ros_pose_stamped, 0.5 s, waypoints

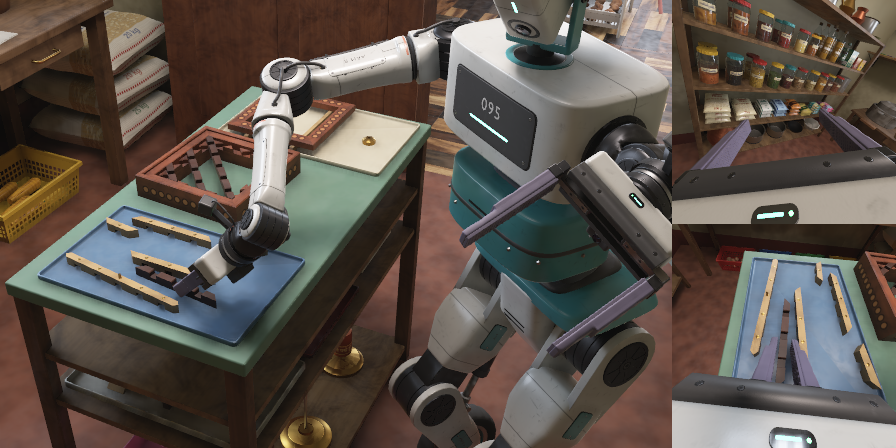R 582 -234 26, 35 -58 -73, -85 -52 0, 24. L 425 424 440, 95 8 -29, 20 -88 44, 128. Base. Camera 885 931 967, -38 -73 -57, -89 45 1
right_pose: {position: {x: 0.5817, y: -0.2338, z: 0.0263}, orientation: {x: 0.811, y: -0.456, z: 0.319, w: 0.179}}
right_gripper: {position: 0.0243}
left_pose: {position: {x: 0.4245, y: 0.4244, z: 0.4398}, orientation: {x: 0.774, y: 0.220, z: 0.583, w: 0.117}}
left_gripper: {position: 0.1280}
base: {forward: 0.0000, left: 0.0000, turn_left: 0.000}

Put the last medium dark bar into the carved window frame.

right_pose: {position: {x: 0.5822, y: -0.2327, z: 0.0266}, orientation: {x: 0.810, y: -0.458, z: 0.319, w: 0.179}}
right_gripper: {position: 0.0003}
left_pose: {position: {x: 0.4245, y: 0.4245, z: 0.4398}, orientation: {x: 0.774, y: 0.220, z: 0.583, w: 0.117}}
base: {forward: -0.0003, left: 0.0000, turn_left: 0.000}
